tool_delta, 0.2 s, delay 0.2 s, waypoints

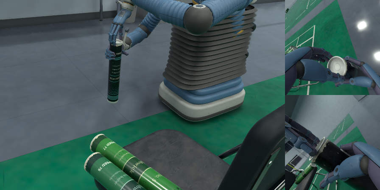R -82 580 1437, 38 -7 -92, -92 4 -38, 57, tips 9 9 146, 21 84 141, 7 78 142, -11 81 138. L -88 504 1471, 6 99 15, 55 -15 82, 64, tips 20 -31 148, 24 -109 142, 6 -109 142, -11 -123 136. Camera 1080, 3 50 86, 100 -7 0

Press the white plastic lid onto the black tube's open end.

R500500501500499499485t502520501i499479497m500498500r499496500 L499499499500500500499t500500500i498502501m500500500
